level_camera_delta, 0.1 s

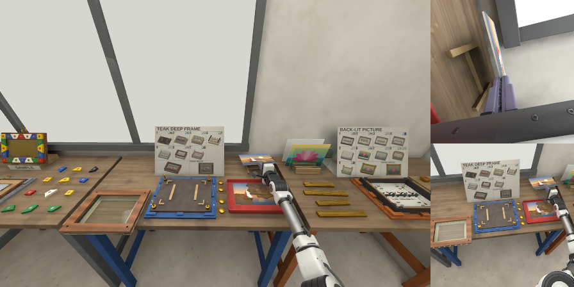R 268 558 700, -7 18 98, -2 -98 18, 2. Base. Camera 628, 0 51 86, 100 0 0

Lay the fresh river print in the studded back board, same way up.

R496478476512500501498 B500500500
